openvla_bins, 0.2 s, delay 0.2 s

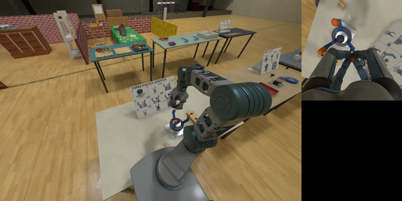R 178 37 709, -2 68 73, -23 -72 66, 14, tips 0 -16 157, 16 0 157, 0 17 157, -16 0 157. Base. Head -24 47. Camera 781, 0 -69 -73

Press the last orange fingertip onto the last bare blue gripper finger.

128 128 128 128 128 128 0 128 128 128 128 128 128 128 128 128 128 128 128 128 128 128 128 128
